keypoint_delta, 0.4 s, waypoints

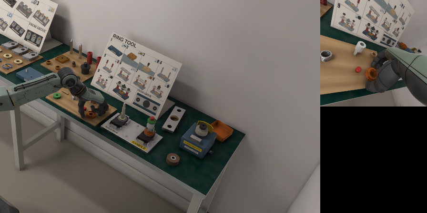R -136 1057 1277, 0 100 -1, 88 0 48, 60, tips 19 17 149, 31 96 150, 8 96 149, -13 48 80. Camera 1863, 11 60 79, 98 -18 0

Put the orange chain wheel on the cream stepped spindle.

R500501500520500511482500490t500512500i500487500m500488500r500500500
